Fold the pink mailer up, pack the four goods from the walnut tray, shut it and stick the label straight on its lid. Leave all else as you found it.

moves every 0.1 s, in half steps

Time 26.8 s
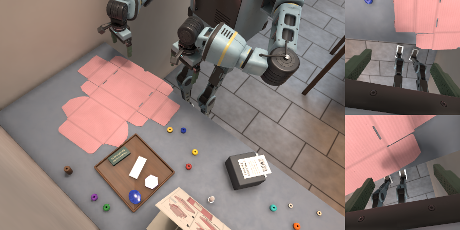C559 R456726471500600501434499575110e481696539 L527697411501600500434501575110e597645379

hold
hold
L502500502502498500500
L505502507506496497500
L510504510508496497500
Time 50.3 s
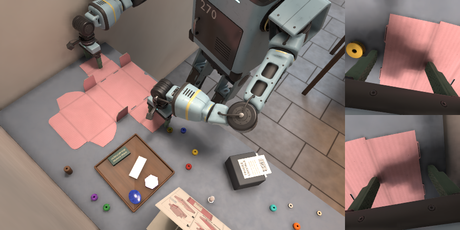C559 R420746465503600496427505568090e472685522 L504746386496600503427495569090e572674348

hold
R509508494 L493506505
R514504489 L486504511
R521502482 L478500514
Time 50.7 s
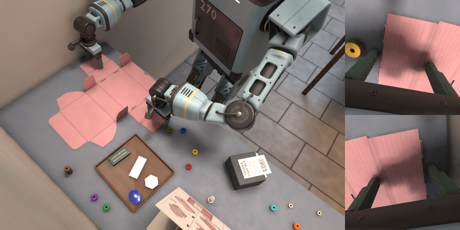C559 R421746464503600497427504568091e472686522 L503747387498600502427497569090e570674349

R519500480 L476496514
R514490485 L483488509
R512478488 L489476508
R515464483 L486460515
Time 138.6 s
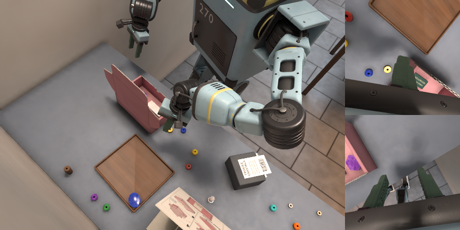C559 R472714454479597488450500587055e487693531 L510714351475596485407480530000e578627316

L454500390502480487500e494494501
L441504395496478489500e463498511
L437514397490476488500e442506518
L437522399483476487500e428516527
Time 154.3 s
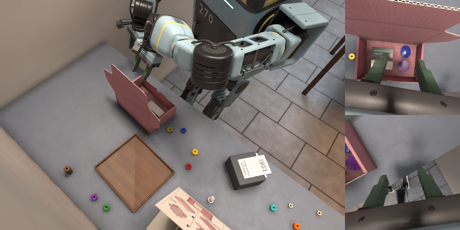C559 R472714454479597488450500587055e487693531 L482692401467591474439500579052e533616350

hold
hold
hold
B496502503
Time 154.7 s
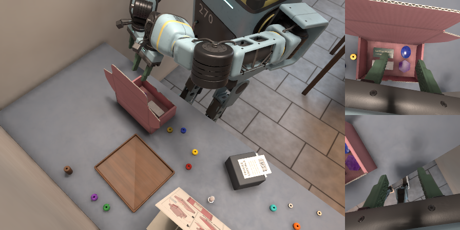C559 R472714454479597488450500587055e487693531 L482691401467591474439500579052e533615350

B486508510
B473516520
B462523528
B457526532
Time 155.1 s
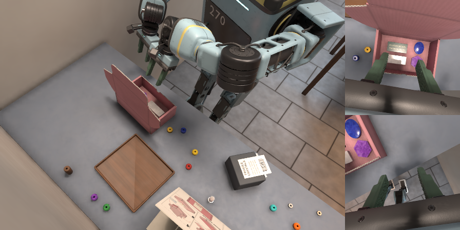C559 R483714449481597487446500584055e495693526 L496692397469591472435501576052e551616348

B459524530
B468519524
B481511514
hold
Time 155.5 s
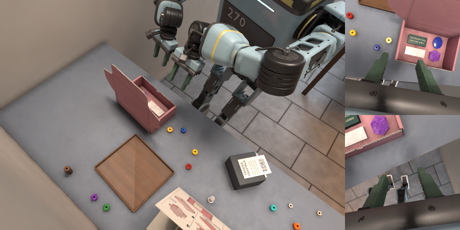C559 R502714443481597485440500580055e507693520 L519691391470591470430500571052e575616347

hold
hold
hold
hold
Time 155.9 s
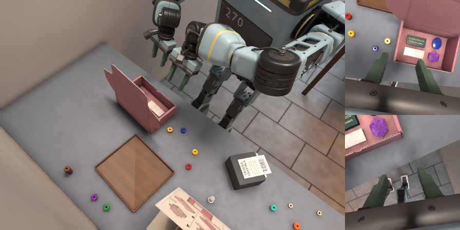C559 R500714443481597485440500580055e506693520 L517691391470591470430500571052e574616347

hold
hold
hold
R489486486498484500500e471474499 L491492494502512498483
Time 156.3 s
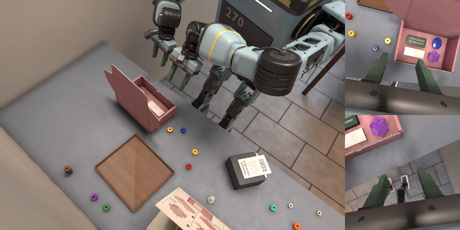C559 R501714442482597485439501579055e506693520 L517691391470591471430501572052e574616347

R478468469496464501500e443444500 L481484487501526496500
R465448453492446501500e435432491 L470474477503542495500
R455434443490432500500 L463468472505554493500
R454428437490424500500 L460464469503560493500
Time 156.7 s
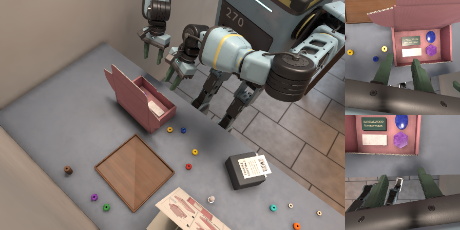C559 R492702432490596473411504545055e494681518 L511685386467593484458501591035e580614342

R454424437490422502500 L460462469503564495500
R455422439488422502500 L460464469502566498500
R455422439488424502500 L458464469502568500500e521506482
R455428439490428502500 L458466471502570502500e514512485
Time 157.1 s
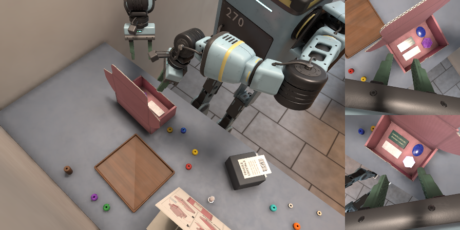C559 R483685418508593465401504489055e486671507 L502677379464593504507499600035e586615337

R455434439492432501500 L458470471503570506500e506522491
R457444439492436499500 L461478472503568506500
R456444437492438499500e480430424 L459476473501568508500e484548503
R459462442494444501500e487432427 L464488478501562506500e473566511
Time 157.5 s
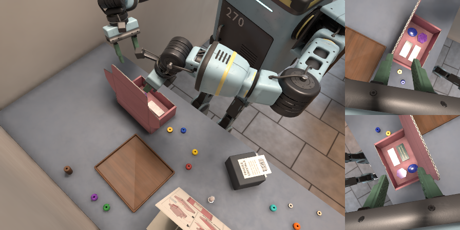C559 R473673404525591468417503444055e482658490 L493672373468592524554498584035e585622336

R467474451494456501500 L471494483503550506500e473552517
R480484465494470501500 L480494489503534504500e479522518
R491496483 L491500495500518502500e488506510
hold
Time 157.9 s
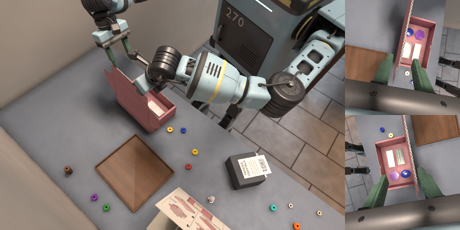C559 R470670398531590471429502429055e482650479 L489672371472591532571497570035e580629339

hold
hold
L491526508
L483550517
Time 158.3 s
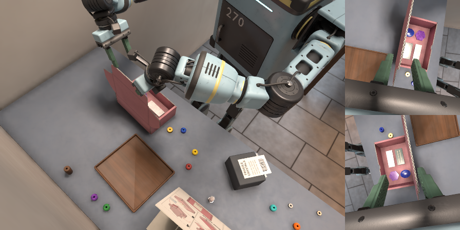C559 R470670398531591471429501430055e482650479 L488675372472591531571498570035e580630340

L480560522
L481554520
L485544517
L490532512
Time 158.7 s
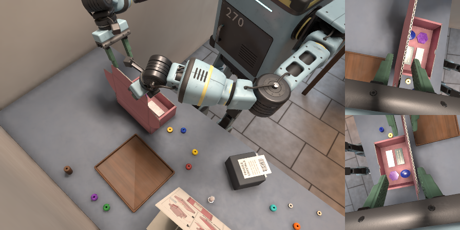C559 R470670398531591471429501430055e482650479 L484686376472591531571498570035e576636344

L495516507
hold
hold
L500500498
L500500498500500500465
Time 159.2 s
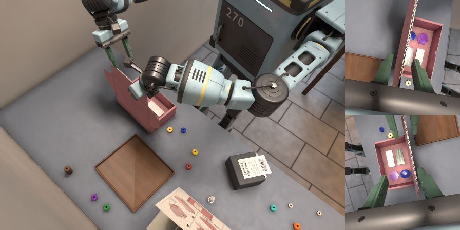C559 R470670398531591471429501430055e482650479 L484687377471591531571498570035e575637344

L500500500
hold
hold
hold
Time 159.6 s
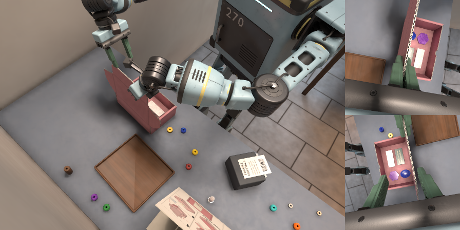C559 R470670398531591471429501430055e482650479 L484687377471591531571498570002e575637344

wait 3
L500500500498500500500
L502502502492500510500
L503504504479498520500e522484476
L505506505467498532500
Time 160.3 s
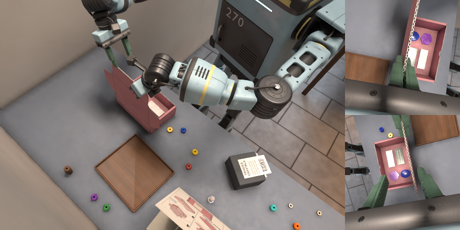C559 R470670398531591471429501430055e482651479 L484687377464590524570509570002e578636342

L509510505458500540500
L509512505455500543500e523478480
L507514505457500542500e512486490
L505516503457502542500
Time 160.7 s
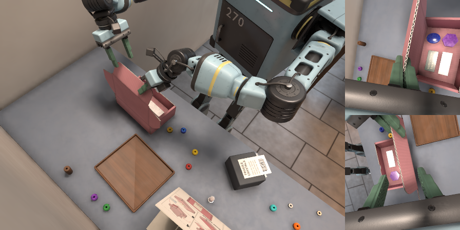C559 R470670398531591471429501430055e482650479 L486688379438578497561551561002e583631337

L505516503459502542500
R501504496 L503516504462500537500
R504512489 L501516504467500532500
R505522485 L500516502469500530500
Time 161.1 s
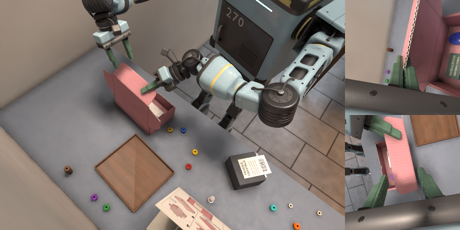C559 R470671398531591471429501430055e482651479 L487689380419555479543579544002e583639338

R505524483 L500516500471500530500
R505522483 L498516500470500528500e491536516
R505522483 L498516500470500528500e489534518
R505530485 L498514500478500522500e491530516
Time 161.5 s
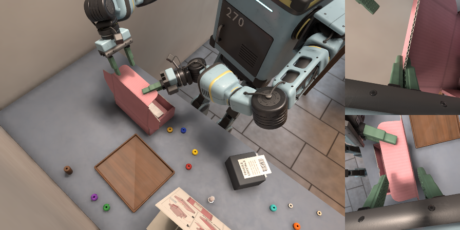C559 R472676394531591471429501430055e483653476 L488691381408526469520596520002e581647341

R508544486
R508546490
R507538493
R503522495
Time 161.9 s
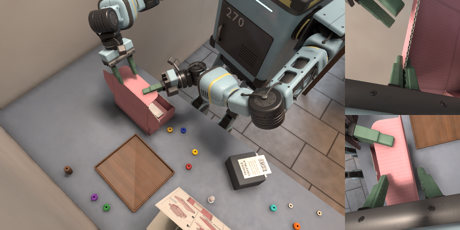C559 R474685392531591471429501430055e485658476 L488692381407520468516597516002e581649341

R502510498
hold
hold
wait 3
R496498499
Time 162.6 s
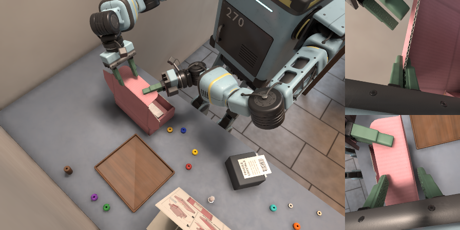C559 R474687391531591471429501430055e485658476 L488692381407520468516597516002e581649341

hold
hold
hold
R500510498496498503500 L498506498500500498533
R500520498493498507500 L502502500498498500500
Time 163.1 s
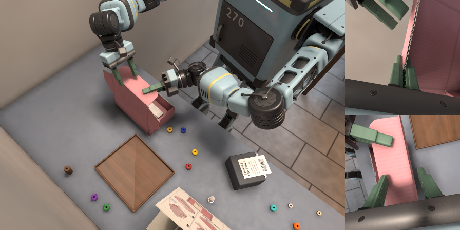C559 R474687391530591470429500429055e485659476 L488692381407520468516597516006e580649341

R500522500 L521498504493498507500
R500518500498500502500 L545492512488498512500
R500520498 L567494521488498512500
R498522498 L574496526491498508500e509514496
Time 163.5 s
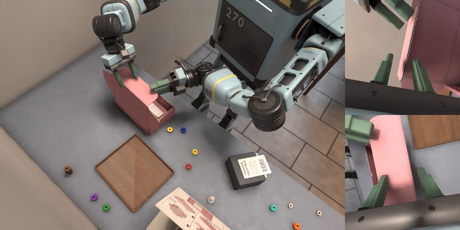C559 R474690391528591468430497429055e485661478 L497691384407512466509599509035e582652341

R500530500 L561496522497500505500e508508497
R503538504 L543496515e506506497
R505544505 L535500512e504506499
R505540505 L530498511
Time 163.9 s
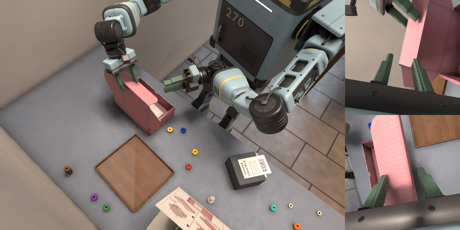C559 R474697392528591468430497429055e486664479 L508690388406509466507599508035e584654340

R503526504 L519498507
hold
R500506500
hold
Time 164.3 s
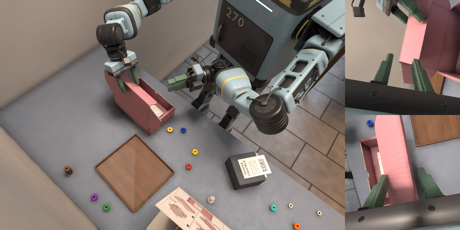C559 R475700392528591468430497429055e487666480 L511690389406509466507599508035e584654340

hold
hold
L498500500
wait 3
R495504495500500500460
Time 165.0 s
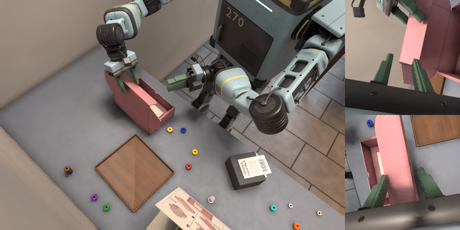C559 R475700392528591468430497429055e487666480 L511690389406509466507599508035e584654340

R492504491500500500460
R490504490500500500461
R490504488
R490504490
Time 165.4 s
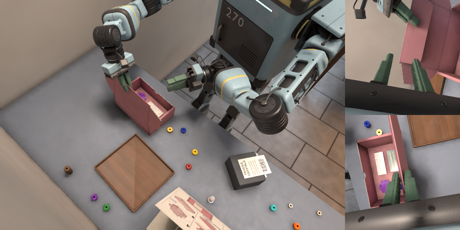C559 R472700390528590468430497429009e487664477 L511690389406509466507599508035e584654340

R490504492500500500497
R495504493
hold
hold
hold
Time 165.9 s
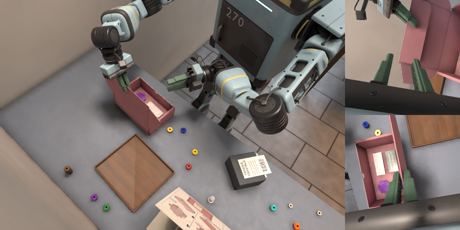C559 R471700389528590468430497429006e487663475 L511690389406509466507599508035e584654340

hold
R500500500500500500505
hold
R500500498500500500497
hold
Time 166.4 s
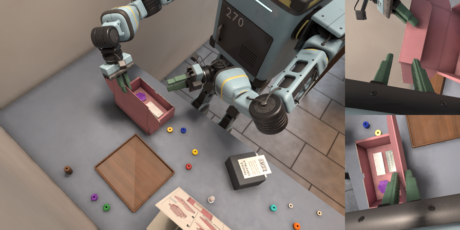C559 R471700389529590468429498429012e487663475 L511690389406509466507599508035e584654340

hold
R507504507498500502536
R515502514498498502500
R517484515498498502500 L499502496504500497500
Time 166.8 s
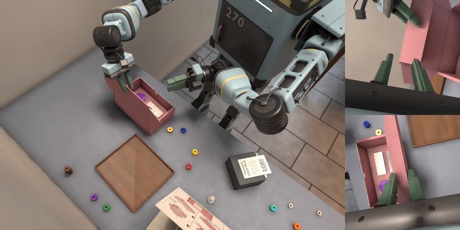C559 R472700390528591468430496429020e487664477 L511690389406509466507599508035e584654340

R512460512 L498504488509502492500
R507430507 L496506468521502482500
R499414508 L495512450537504469500
R481438520500500498500 L495516438550506459500e570436439
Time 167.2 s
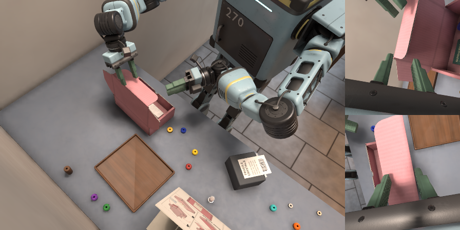C559 R475689392527590467430495429045e485660479 L510691384408522469517597519035e591650333

R461480533497500494500 L497516436555508454500e573424444
R448506542495500493500 L496514442553508456500e566424458
R445516544495500495500 L497512448548508459500e548420473
R450518539495500495500 L500510455540506464500e530428487
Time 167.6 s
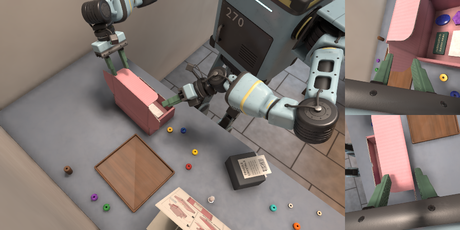C559 R466684399530589465430496429045e483659485 L509694370420559489546572551035e605633324

R459518532495500495500 L500506467534504474500e515444495
R466516526495500497500 L500506476527504479500
R468516524497500496500 L500506476523502480500
R468516524497500496500 L500506476523502480500e495460507
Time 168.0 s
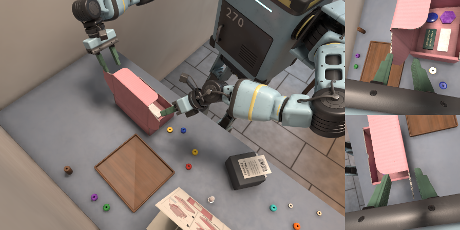C559 R456688407534586462430496429045e482659488 L509696362434575509561546565035e607622324

R468516524495500497500 L500506476523502480500e497478505
R468520526 L500506478523502480500e500504500
R468522524497500496500 L498506480523504482500e503528495
R466520524495500497500 L498508480523504482500e505546493
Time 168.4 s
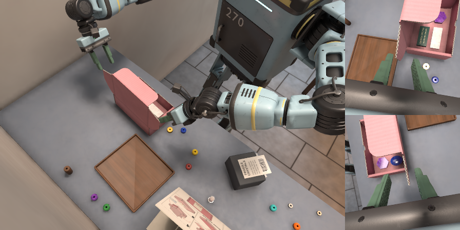C559 R449692412536584460430496429045e482659489 L509697357445580523567525570035e607622324

R467524522495500497500 L498510480523504482500e499552496
R471530519497500496500 L495514485521502482500e490546502
R478532514498500498500 L492516489518502485500
R489522506 L495512495511502492500
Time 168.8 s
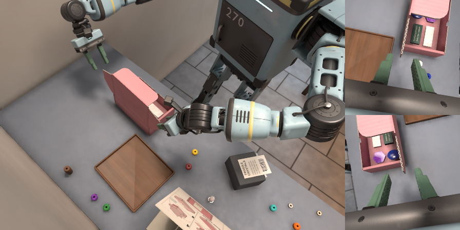C559 R443699417538582458430496429045e482658488 L508700353456582537570505571035e605632324

R496508501500500500500
hold
hold
hold
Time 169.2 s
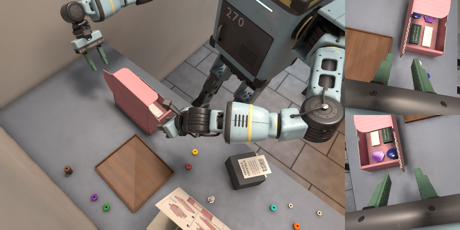C559 R442699417538582457430496429045e482658487 L507700353457582538570504571035e605633324

hold
hold
R502500500
hold
hold
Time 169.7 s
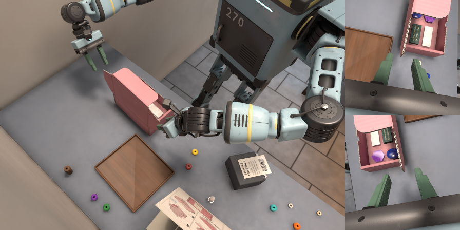C559 R443700417538582458430496429045e482659487 L507700353457582538570504571035e605633324

R502504500500500500490 L498504502
R512526488 L486526513
R522550476 L476550523500498500500
R522550476 L475552521
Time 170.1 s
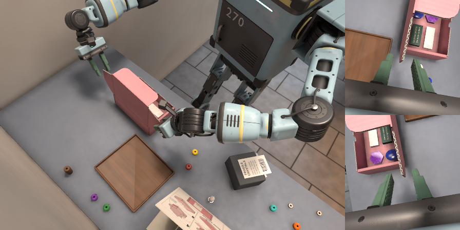C559 R445705414538582458430496429035e483662486 L505705356457582538570504571035e601636326

R515534481 L480534514500498500500
R508516490500502500500 L489516508500498500500
hold
hold
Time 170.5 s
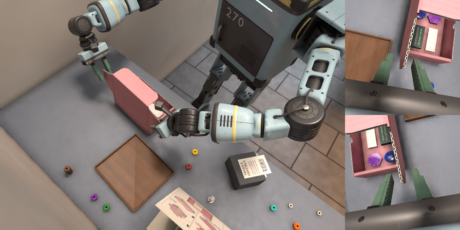C559 R447710412538582457429496429035e485664486 L502710358456582538569503572035e598639328

hold
hold
hold
L502500500
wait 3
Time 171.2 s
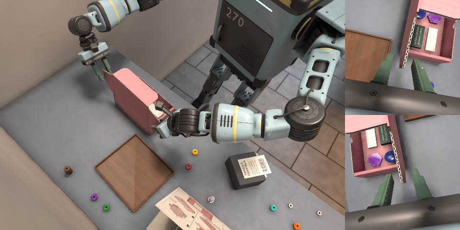C559 R447710412538582457429496429035e485664486 L502710358456582538569503572035e598639327

R500500500500500500465 L500498500500500500465
hold
L500500500
hold
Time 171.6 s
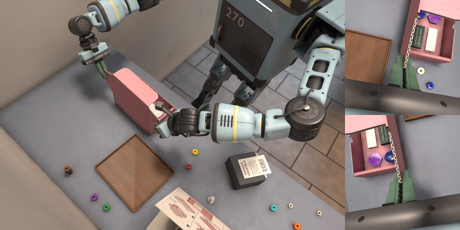C559 R447710412538582457429496429003e485664486 L502710358456582538569503572002e598639327

hold
hold
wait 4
R500502502498506500500 L502502502500494500500e500488498
R505502503498516498500 L505502505500482500500
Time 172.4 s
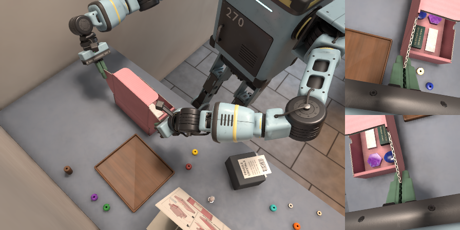C559 R448710412537582456427496432002e485665487 L503710358455582536566504575002e598638327

R509504506498526498500 L506502509500474500500e502464498
R512504508498532498500 L506504511500468500500e492448503
R514504508500534498500 L506504513502464500500e482438511
R513506506500534498500 L506506513502466498500e476442516
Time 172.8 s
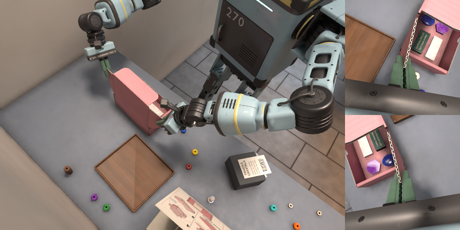C559 R450710414527581448414496448002e486671499 L504710360447581526549504587002e598627328

R513506504500532498500 L504506513502470498500e478460516
R513506504500530498500 L504506513502472498500e487486508
R513506502500530498500e507512539 L505506515502470498500e499516496
R516506501499538496500 L503508518501462496500e503538493
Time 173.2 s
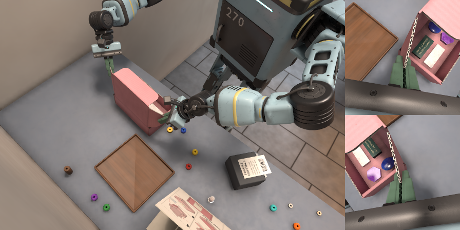C559 R452710415513581442404496473002e489675508 L505710363441580512524504597002e596624329

R523506502499548496500 L504506522502454498500e496548499
R524508500499552496500 L500506524504448497500e483544507
R526508497501554496500 L498506525504446497500e471538517
R526508495501554496500 L494506523504446499500e460532525
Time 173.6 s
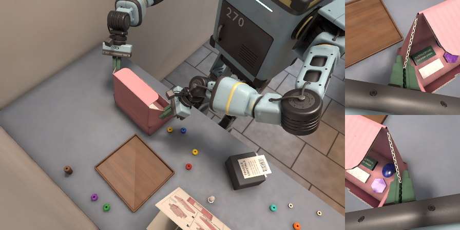C559 R457710415492580440400497508002e492679517 L506710367440580492490503599002e594633329

R525508493501552496500 L492506524504448499500
R525508492501552496500 L490506524504448499500
R525508490501552496500 L488506522504448499500
R522508486499552496500 L485506521504448499500e444522549
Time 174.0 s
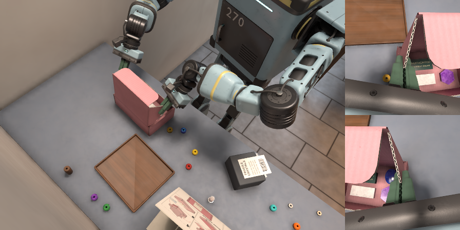C559 R462710413467579448415498552002e496684515 L504710372448579467447501585002e584639337

R520508484499550496500 L485506519504450499500e446518552
R518506485499542496500 L487506517504458499500
R512508488501532496500 L488506512504468499500
R511510494496518501500 L494508511498482502500
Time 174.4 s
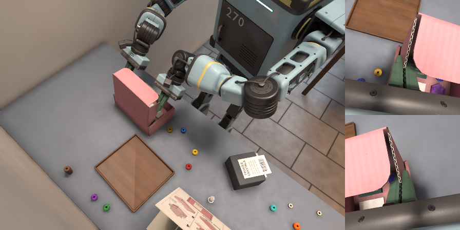C559 R465710411453578459434500575002e500690507 L502710375459579453425500566002e574642346

R511514502491504508500 L502512510491496508500
R512520508484498515500 L508518513484502515500
R514526512477498520500 L513524514478504522500
R517530513474498525500 L513528516474504525500e486528527
